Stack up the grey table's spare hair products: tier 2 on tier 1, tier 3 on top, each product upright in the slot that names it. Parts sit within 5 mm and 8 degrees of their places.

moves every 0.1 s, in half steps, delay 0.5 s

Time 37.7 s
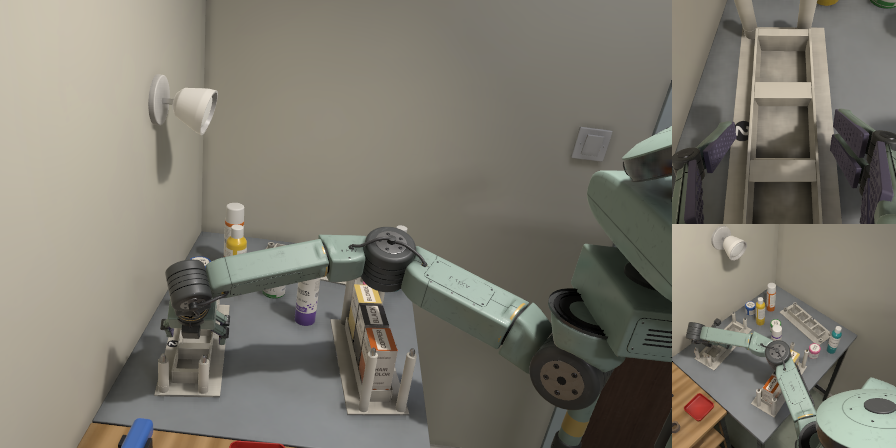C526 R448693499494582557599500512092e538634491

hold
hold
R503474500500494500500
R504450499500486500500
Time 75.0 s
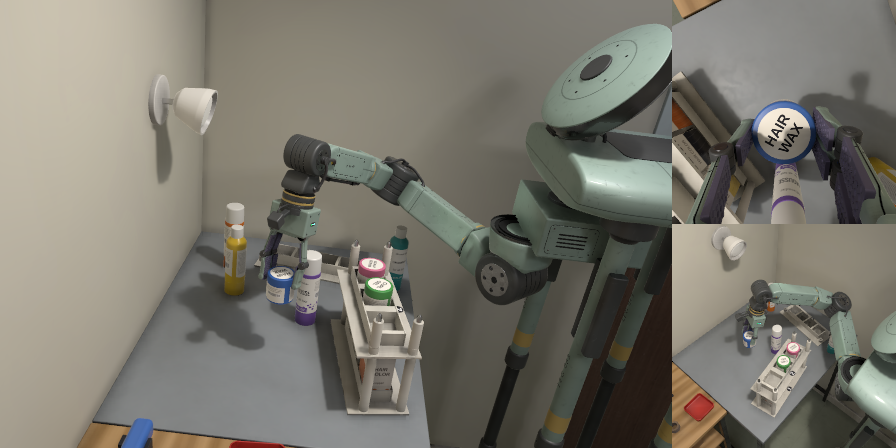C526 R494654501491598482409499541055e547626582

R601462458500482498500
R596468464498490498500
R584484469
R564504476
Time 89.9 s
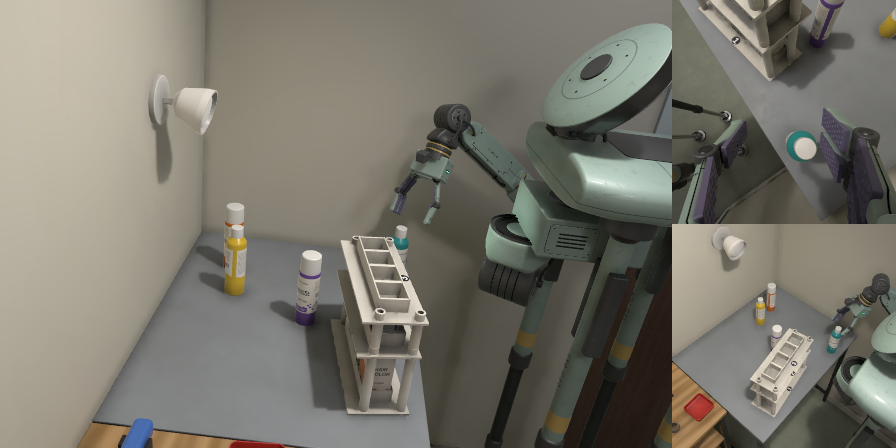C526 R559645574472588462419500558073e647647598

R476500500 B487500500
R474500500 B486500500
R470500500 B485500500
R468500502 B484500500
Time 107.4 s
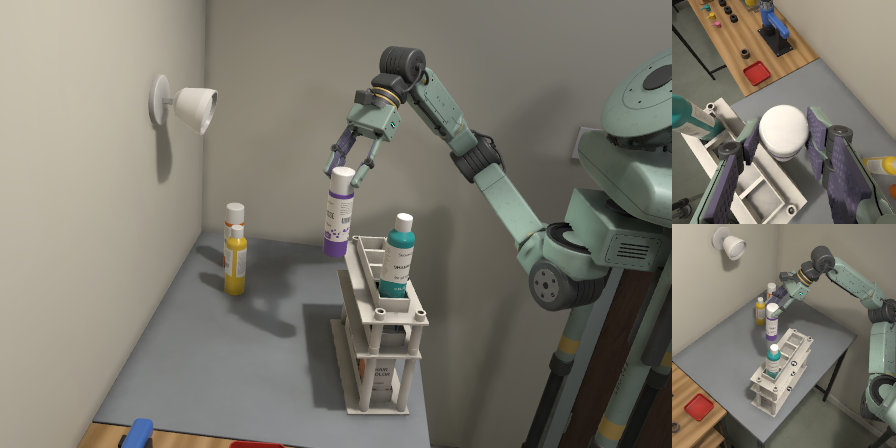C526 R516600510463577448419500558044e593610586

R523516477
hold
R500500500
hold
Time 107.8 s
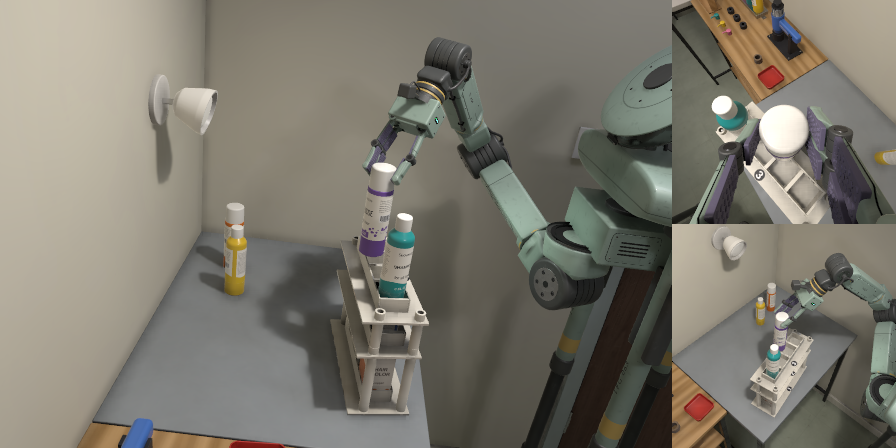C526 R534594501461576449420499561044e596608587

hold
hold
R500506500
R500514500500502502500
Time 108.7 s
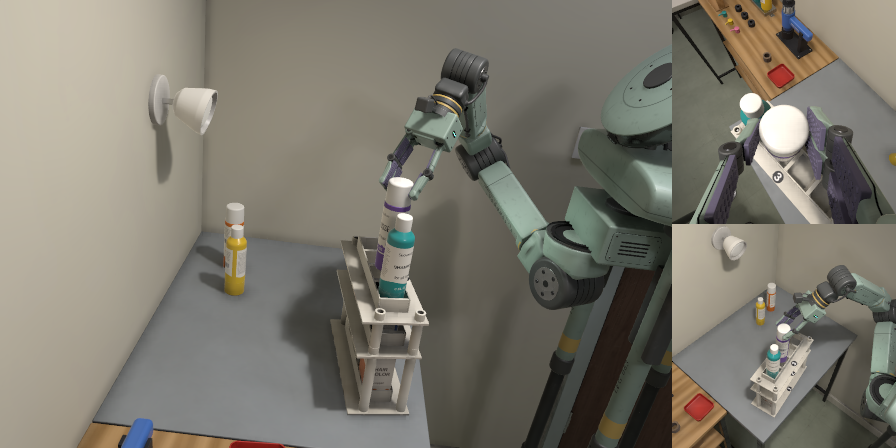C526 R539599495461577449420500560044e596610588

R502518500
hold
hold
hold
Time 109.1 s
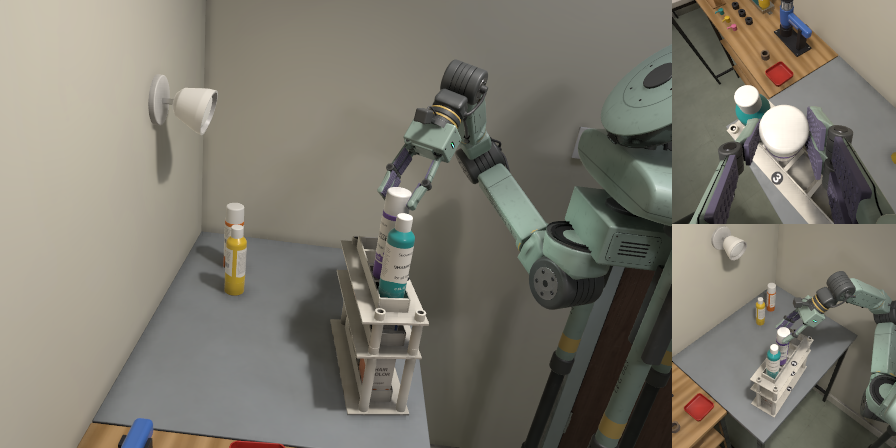C526 R539605495460576449421499561044e597614591

R500500500500500500512
hold
hold
hold
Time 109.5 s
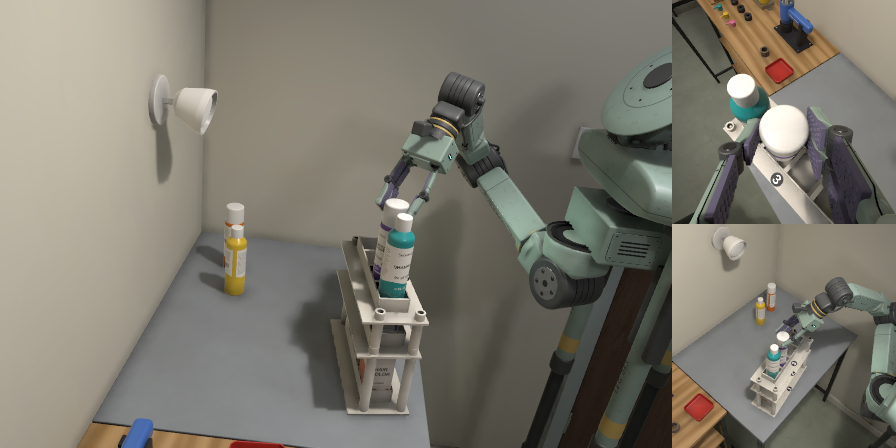C526 R539608495460576449421499561045e597615591

hold
hold
R507500514
R524498538
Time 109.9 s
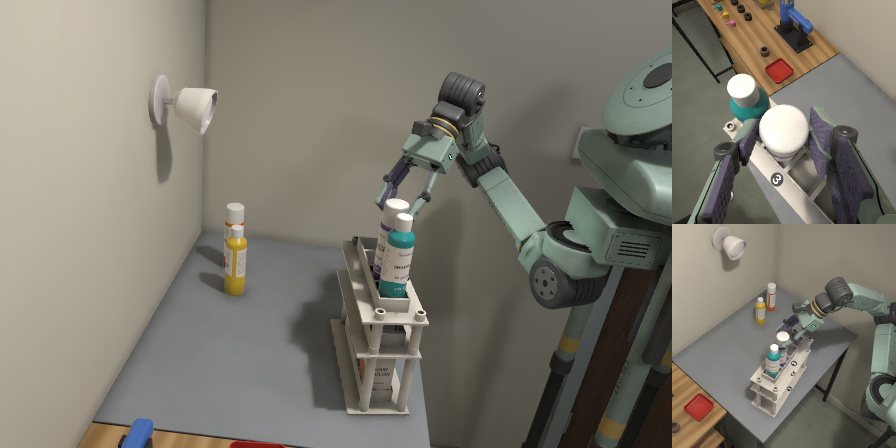C526 R539608495460576449421499561057e597615591

R532496566
R530498590
R512508603500500500517
R488518601
R458530592502498498500
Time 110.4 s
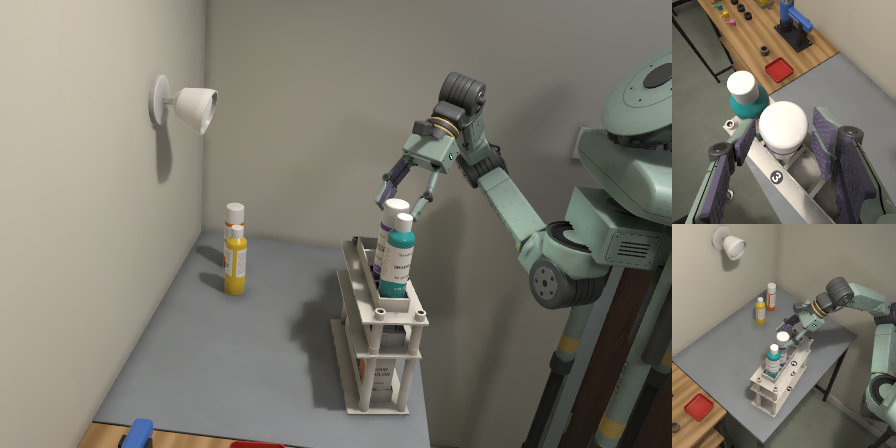C526 R541608498460576449421499561057e599617593

R437542578
R421552571
R414554563
R410554554502506500500
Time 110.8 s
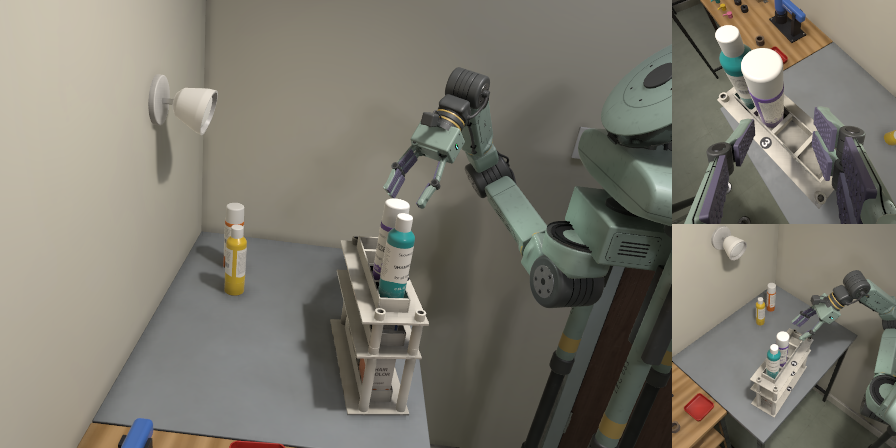C526 R545609515460576449421499561061e606624599

R407556552502516498500
R407554550504522498500
R405554550504526498500
R403554550504528498500
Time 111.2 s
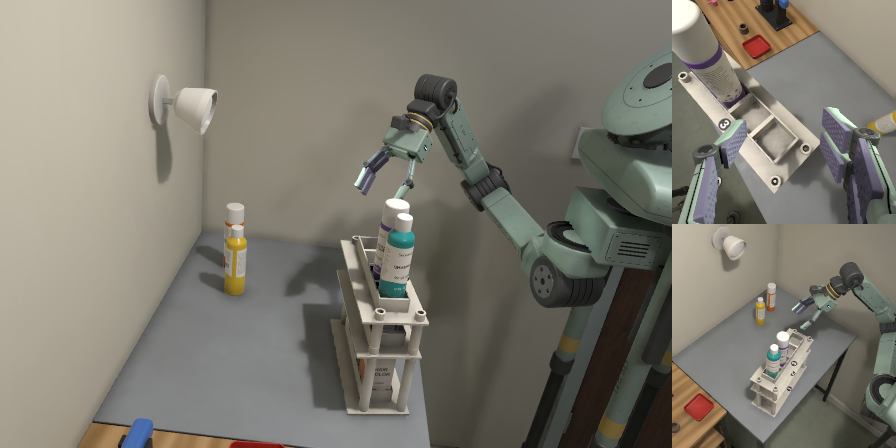C526 R529618533461576448420500560074e605636601

R403552550504528498500
R403550552504528496500
R400550554504530496500
R403546552504526498500
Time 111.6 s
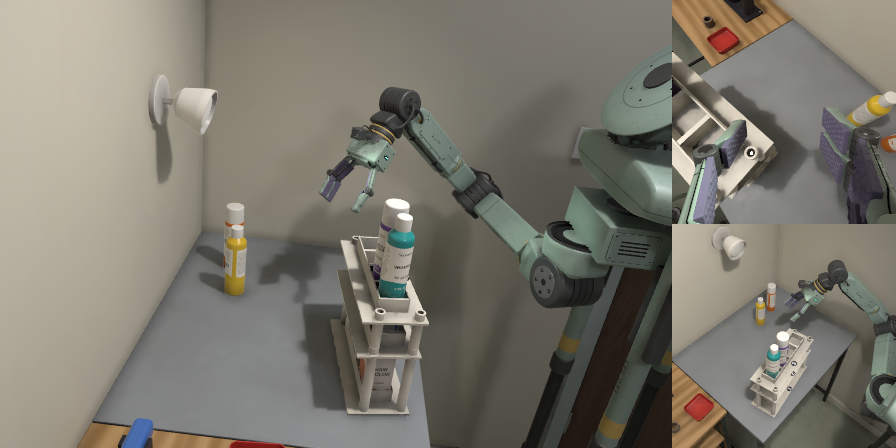C526 R513628542457578454426500568074e602639600

R403546552502522498500
R411540546502516500500
R425534537
R450520525502504502500
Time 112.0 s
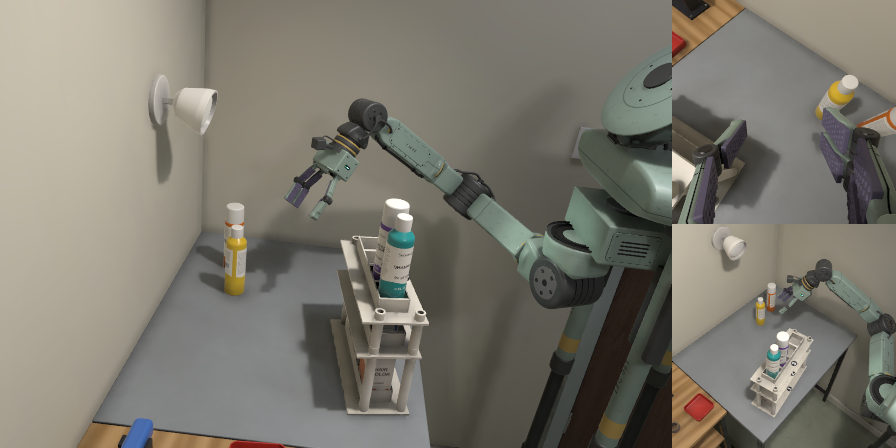C526 R491640554452580465442501582074e594639597

R477508511
hold
hold
hold
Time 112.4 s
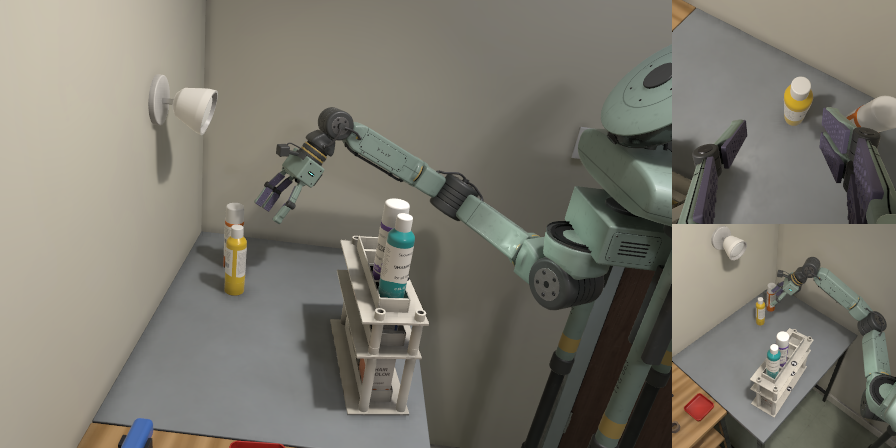C526 R475648563449581471451501587074e587639592

R490520495
R479544489
R469568480
R463576478500500502500
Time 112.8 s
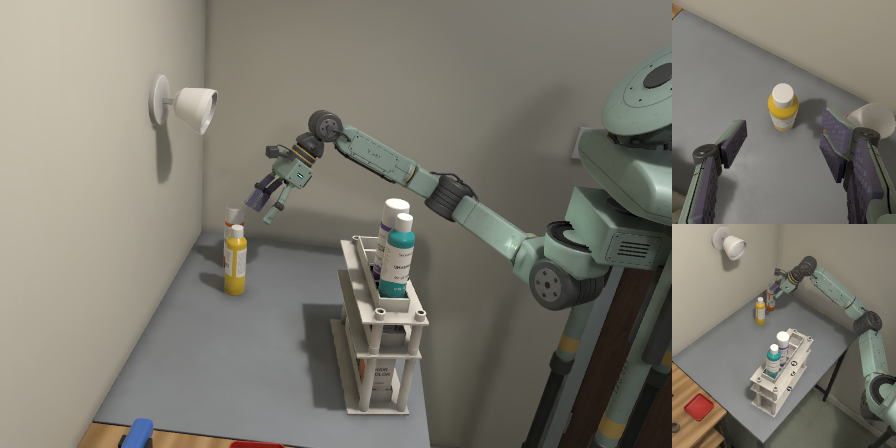C526 R470650565449581472452500588074e583639590

R465578480e479548487
R467572482e481544485
R473562484
R479548489500500500472
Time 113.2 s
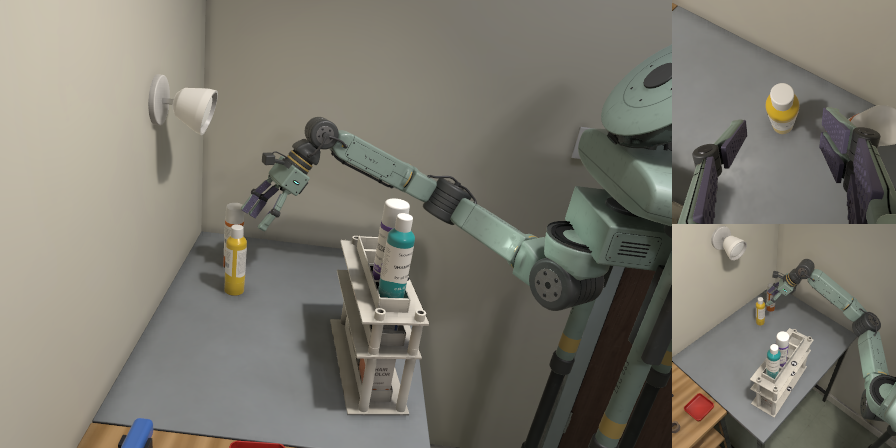C526 R467658563449581472452500588074e581643589

R486532493
R490520495
hold
hold
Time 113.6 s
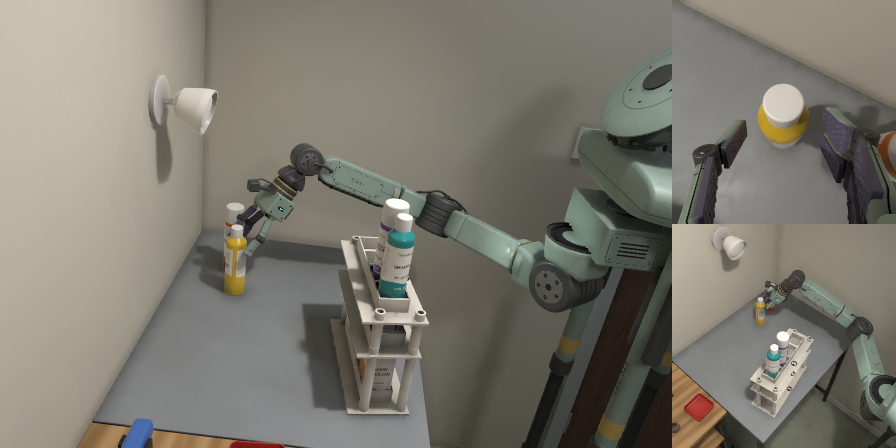C526 R460671559448581472452500588074e578650586

hold
hold
R500500502500502500497
hold
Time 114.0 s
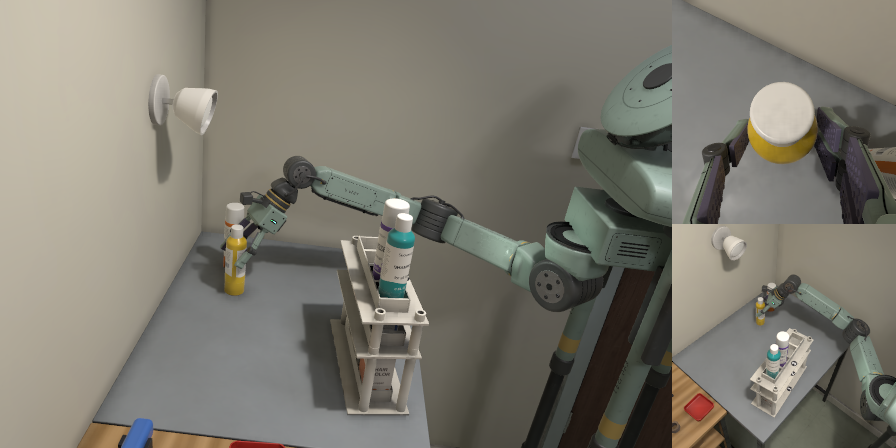C526 R458677558448581472452500588055e576653584

R500500500
R500500500502500500496
R500500500502500500508
hold
R500496500
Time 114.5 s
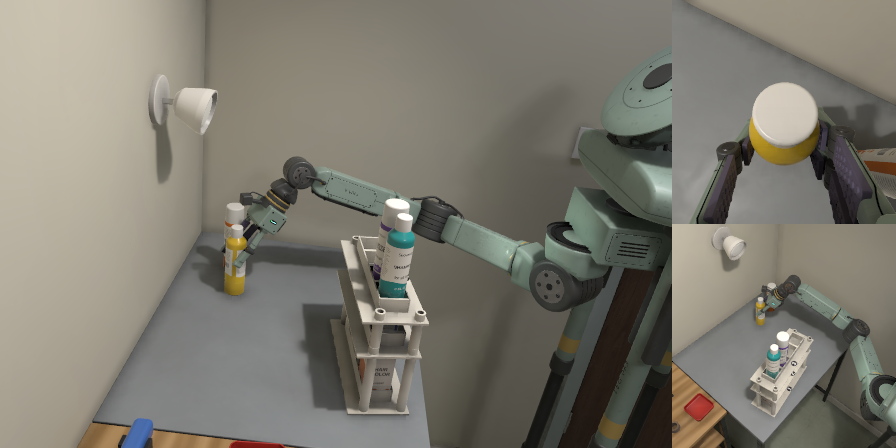C526 R458677558448581472452500588047e576653585

R504472498
R512444493500498500500
R531418480500496502500
R552412467500492500500
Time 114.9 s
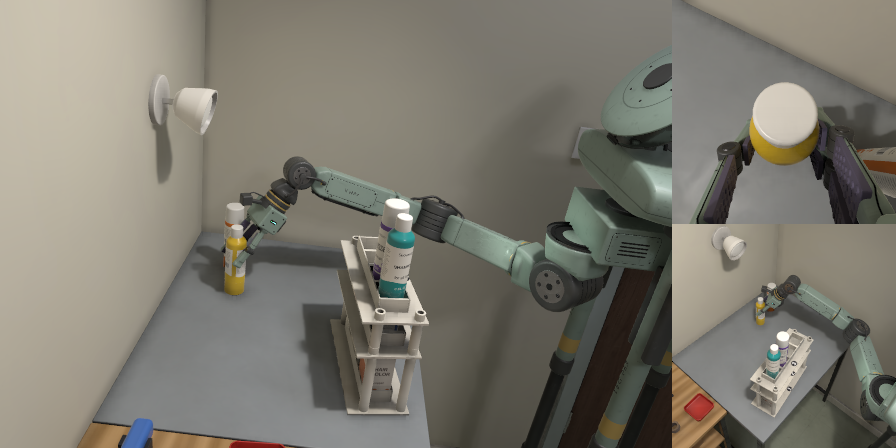C526 R458677558448581473453499588046e576653585

R567414458500484500500
R573422455498476500500
R577428451498472500500
R579428451500470498500
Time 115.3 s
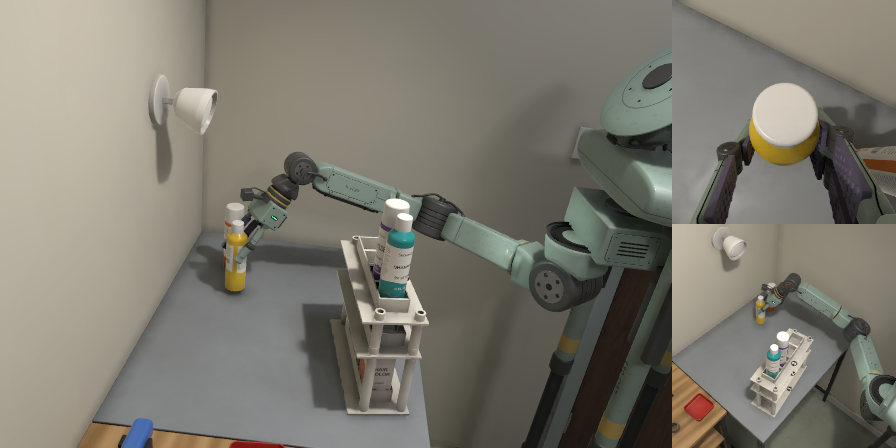C526 R459672557448581473452499588046e576650585

R579426451500470498500
R577424451498472500500
R575424453498472500500
R575420453500470500500
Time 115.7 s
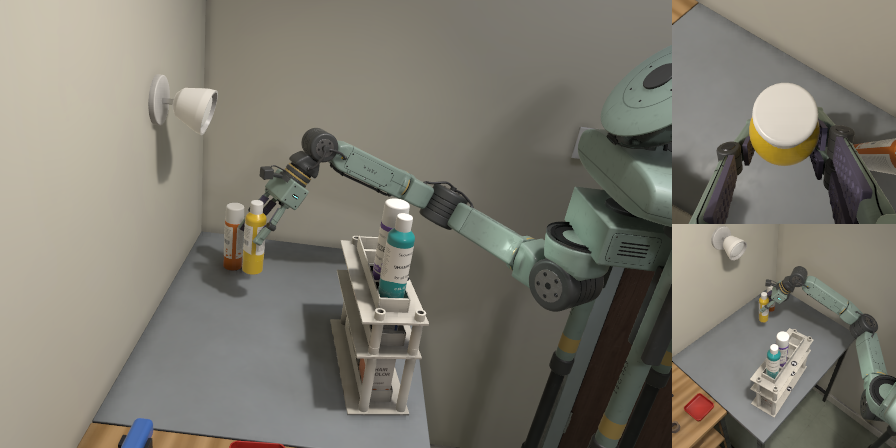C526 R473654548451581466442499582046e582643590

R575420453500470498500
R575420453500472498500
R577422451500472500500
R577428451498472500500
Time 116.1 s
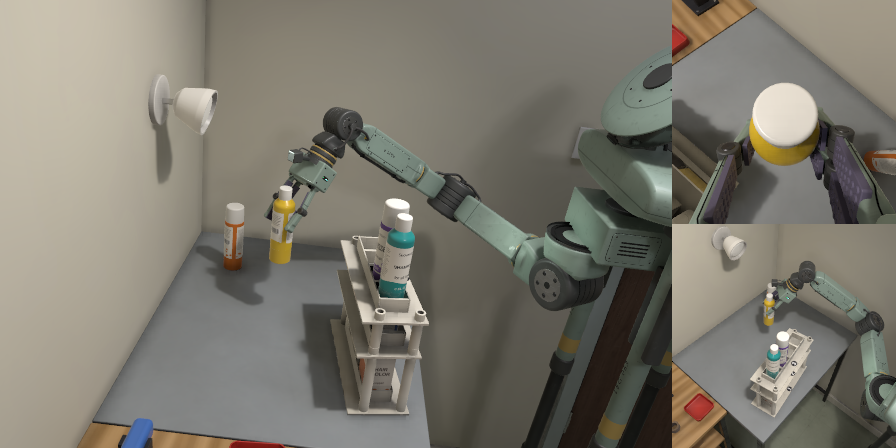C526 R489639538459581457427499569046e586637591

R581438447498474500500
R588450443498478500500
R594470442500488500500
R592492444
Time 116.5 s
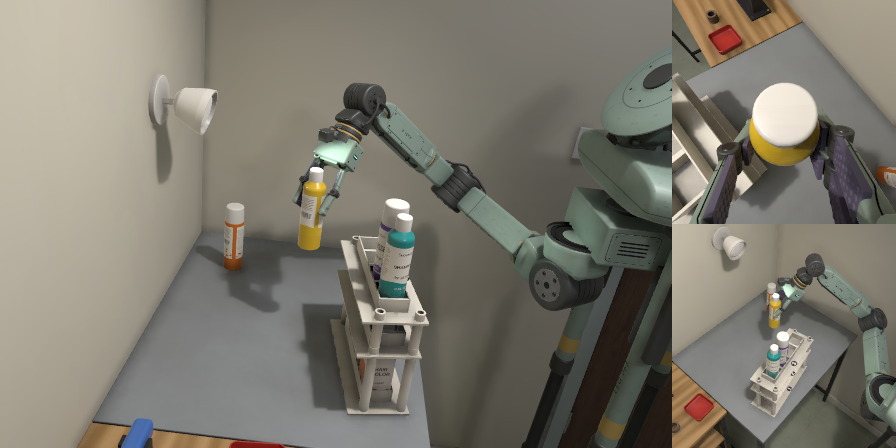C526 R502625530467581451416499555046e586631591

R577510453e515512513
R556520463498498498500
R531516480
hold
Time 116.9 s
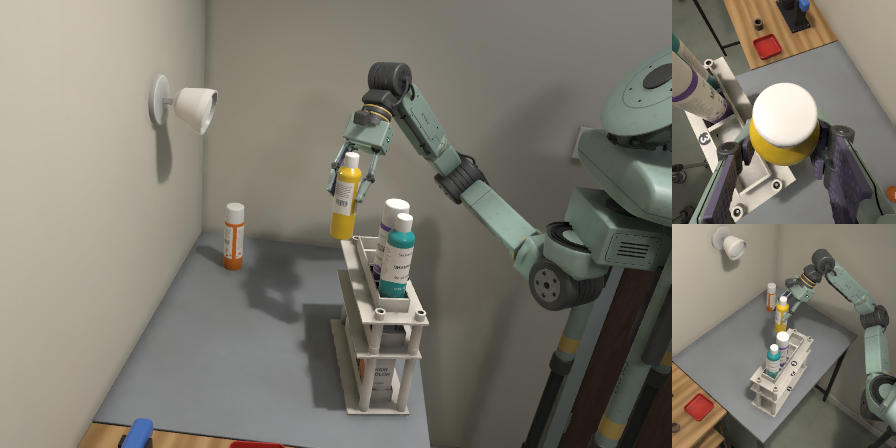C526 R519612519476581446408499540046e587626590

hold
hold
R500504502
R500512502
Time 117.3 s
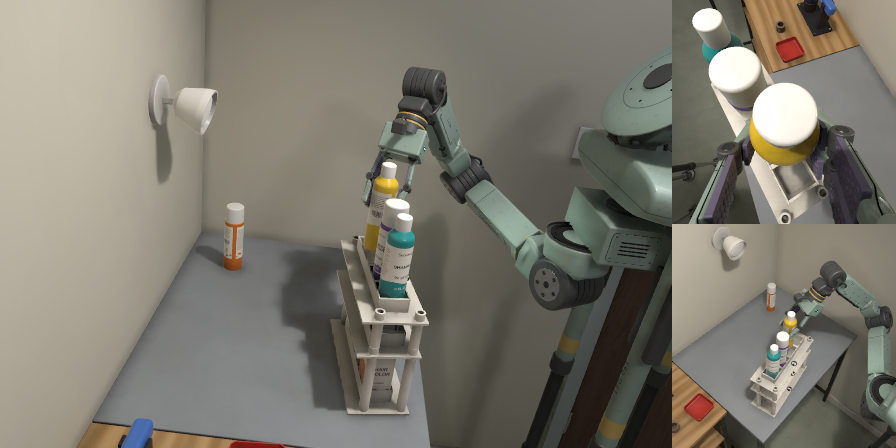C526 R535613510477581446408499538046e591627592

R500520502
R500526500
R500532500
R502534502
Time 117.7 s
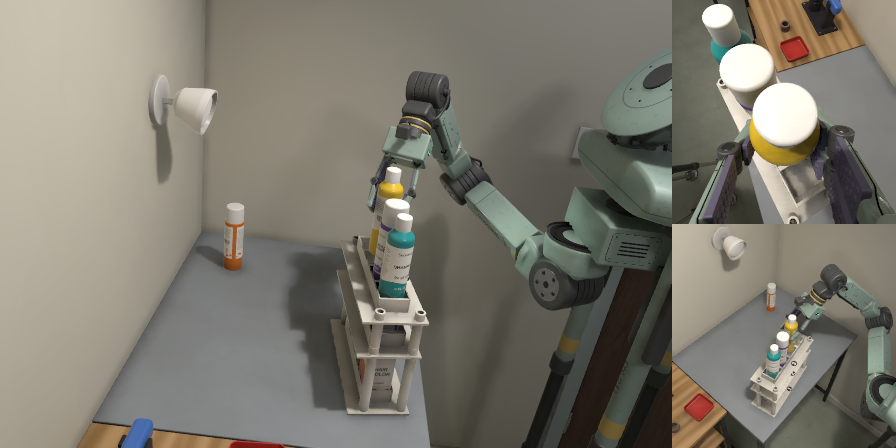C526 R536614509477581446407500538046e591628593

R500528502
R500518500
R500508500
hold
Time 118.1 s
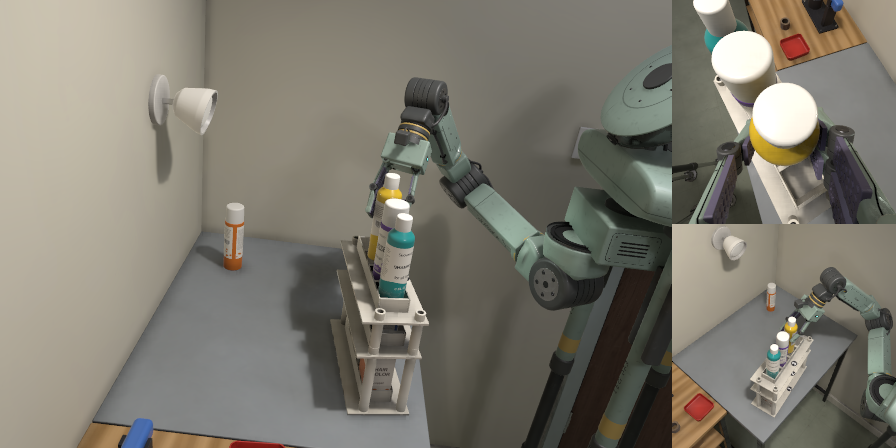C526 R536619509477581446407500538046e592632594

hold
R500500500500500500512
hold
hold
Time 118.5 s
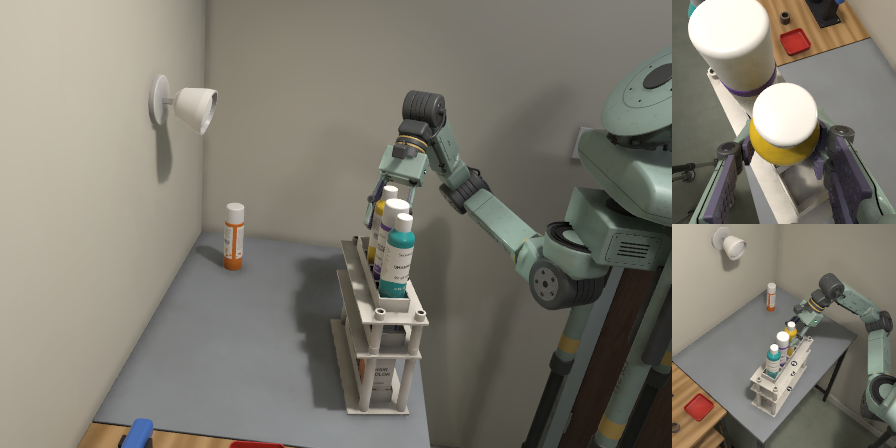C526 R536624509477581446407500538046e592635595

hold
hold
hold
R507500514
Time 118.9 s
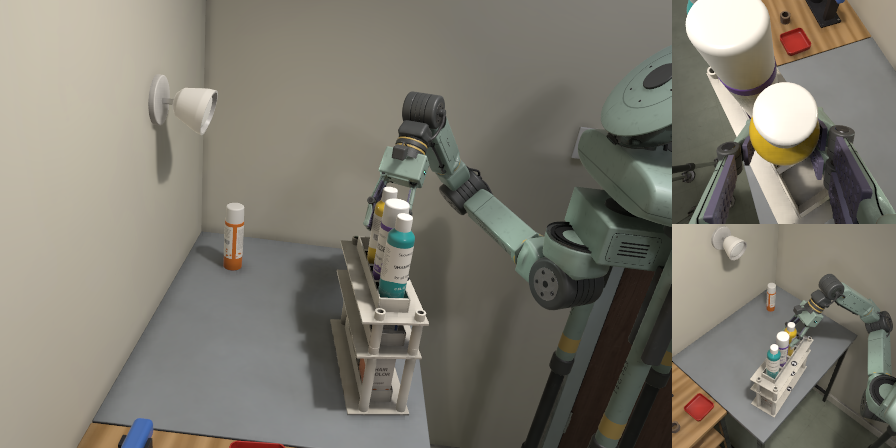C526 R536624509477581445407500538048e592635595

R517498541
R522498572500504500500
R518498593498514500500
R502506600498524500513
R476516595498532500500
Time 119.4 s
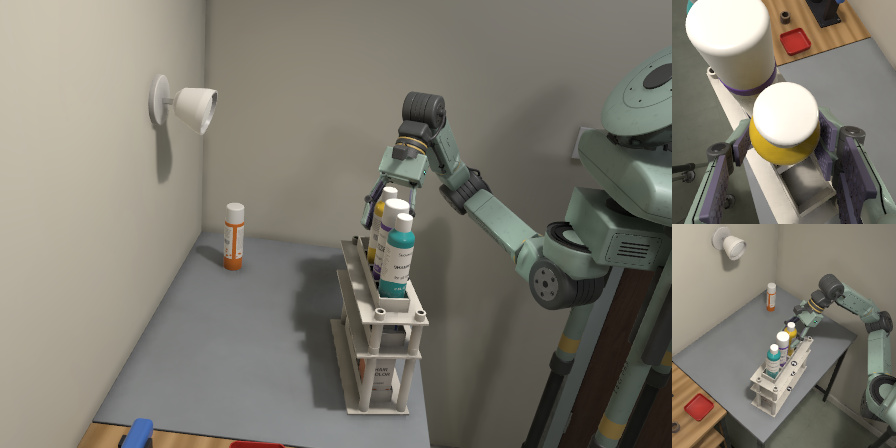C526 R536624509477581445407500538059e592635595

R447524585500536500500
R425530577500538500500
R413536573500540500500
R405538570498542502500
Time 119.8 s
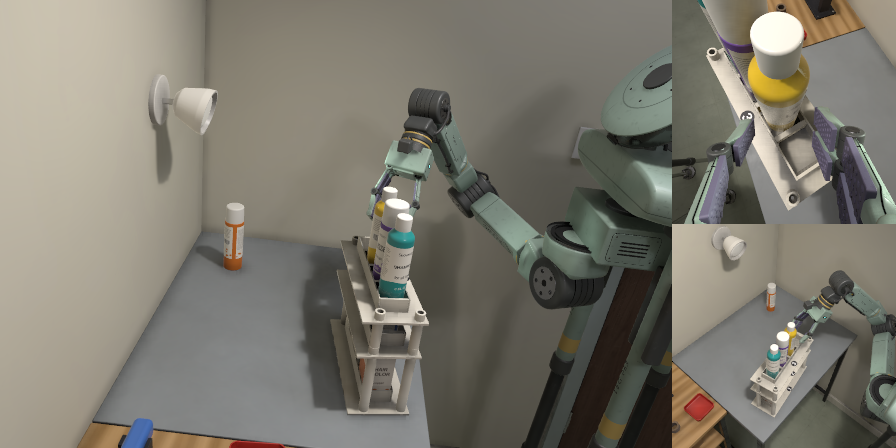C526 R540624525474580446410500544059e604640601

R402536566500542502500
R402532562500542502500
R398530562500542504500
R398530562500542504500
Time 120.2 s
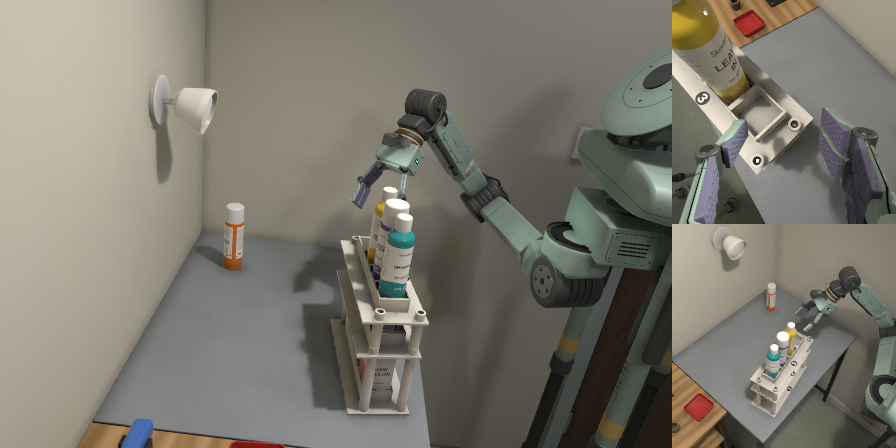C526 R531628540463580453422500562071e609643603

R396528562500542504500
R398524560500542504500
R398522562502542504500
R398522562502542504500
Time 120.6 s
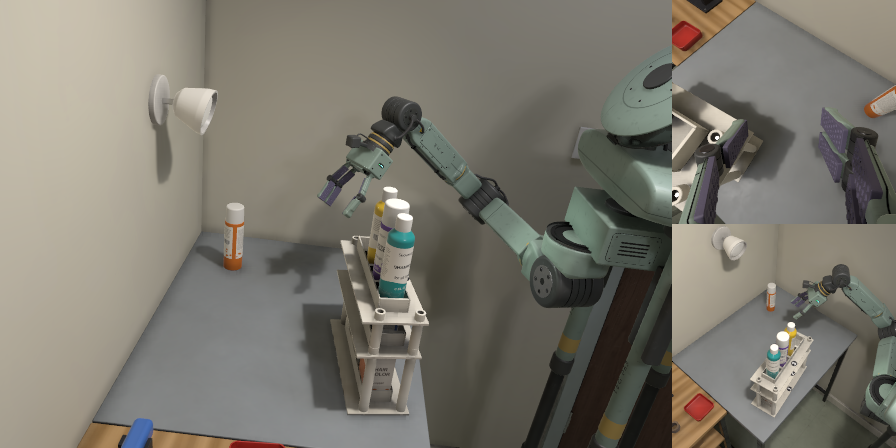C526 R509636556449579466446501584072e606643602

R400522560502540504500
R400522564500538504500
R412524557500528504500
R429526544502514502500
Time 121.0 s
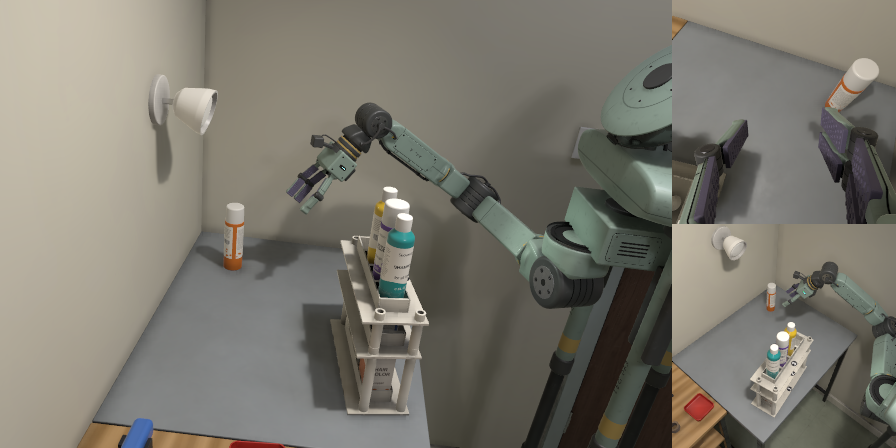C526 R490641567441578480469501595072e601642600

R452520527
R477508511
hold
hold
